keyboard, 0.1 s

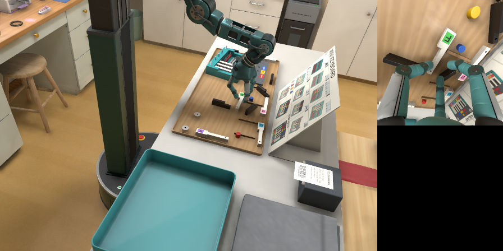R 273 737 1055, 12 99 -5, 92 -13 -37, 34, tips 0 -25 153, 22 13 152, -22 13 153. Base. Camera 1575, 5 65 76, 100 -7 0

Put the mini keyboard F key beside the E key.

> f8 j1
